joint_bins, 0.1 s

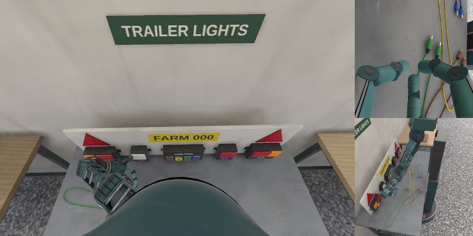R joints -60 34 31 -36 -94 -124, 281 223 71, -37 -65 -66, -93 20 32, 15, tips 0 -16 152, 14 8 152, -13 8 153. Torso joints 834. Base. Camera 105 4 899, 58 3 -81, 5 -100 0

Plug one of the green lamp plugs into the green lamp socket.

128 129 126 128 129 128 27 128 128 128 128 128 128 128 128 128 128 128 128 128
